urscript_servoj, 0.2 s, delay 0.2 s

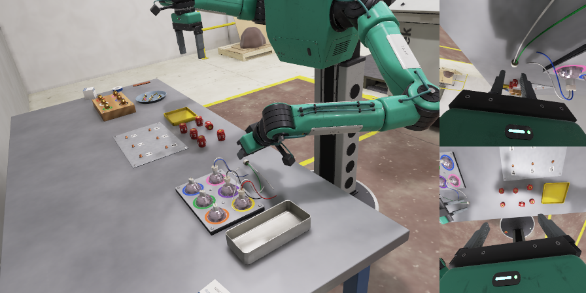R joints 107 20 -89 90 -74 97 -109, 577 -28 309, 0 0 -100, 0 -100 0, 110. L joints 42 50 -43 92 102 -76 114, 592 242 47, -2 -71 -70, 100 -2 0, 34. Torso joints 645. Camera 1097 952 537, -45 -76 -47, -82 56 -13
servoj([1.8736, 0.3528, -1.5527, 1.5731, -1.2870, 1.6905, -1.9016]) # right
rq_move(0) # right
servoj([0.7264, 0.8760, -0.7570, 1.6119, 1.7853, -1.3220, 1.9851]) # left
rq_move(176) # left
set_torso([0.645])

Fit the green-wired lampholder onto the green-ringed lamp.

servoj([0.6931, 0.8572, -0.7635, 1.5759, 1.7768, -1.3000, 1.9286]) # left
